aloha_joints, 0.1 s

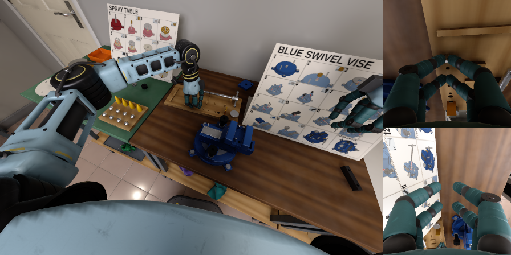R joints 128 76 -105 111 -74 107 48, 401 -350 181, 0 0 -100, -98 22 0, 16, tips 19 -16 131, 19 16 131, -19 16 131, -19 -16 131. L joints 86 26 -85 78 -86 86 39, 531 71 32, -4 -17 -99, 98 -22 0, 1, tips 18 7 131, 19 -10 131, -19 -7 130, -19 4 131. Torso joints 618. Base. Camera 123 12 456, 55 11 -83, 19 -98 0
[1.504, 0.455, -1.491, 1.368, -1.507, 1.499, 0.686, 0.01, 0.018, 0.007, 0.131, 0.019, -0.010, 0.131, -0.019, -0.007, 0.130, -0.019, 0.004, 0.131, 2.231, 1.330, -1.838, 1.934, -1.290, 1.863, 0.842, 0.14, 0.019, -0.016, 0.131, 0.019, 0.016, 0.131, -0.019, 0.016, 0.131, -0.019, -0.016, 0.131, 0.618, 0.000, 0.000, 0.000]

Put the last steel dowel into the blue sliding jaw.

[1.520, 0.456, -1.482, 1.370, -1.496, 1.517, 0.690, 0.00, 0.018, -0.001, 0.127, 0.019, 0.004, 0.125, -0.019, 0.004, 0.125, -0.019, -0.007, 0.124, 2.231, 1.330, -1.838, 1.935, -1.290, 1.863, 0.842, 0.14, 0.019, -0.016, 0.131, 0.019, 0.016, 0.132, -0.019, 0.015, 0.131, -0.019, -0.016, 0.131, 0.618, 0.000, 0.000, 0.000]
